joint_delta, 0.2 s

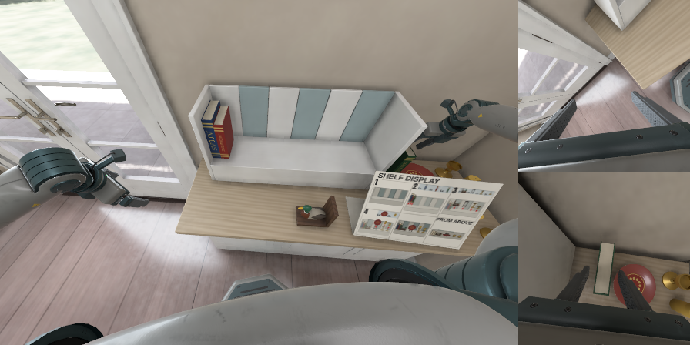R joints 85 77 -105 59 -77 50 -7, 585 -813 960, 37 -9 -93, -25 -97 -1, 66. L joints 44 65 -46 139 -127 99 14, 503 360 1032, 42 12 -90, -64 -66 -39, 128. Torso joints 804. Base. Camera 128 -14 1522, 60 -10 -79, -17 -99 0

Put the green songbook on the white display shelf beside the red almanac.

R466469501455526477482500 L500500500499500500500500 B500500500
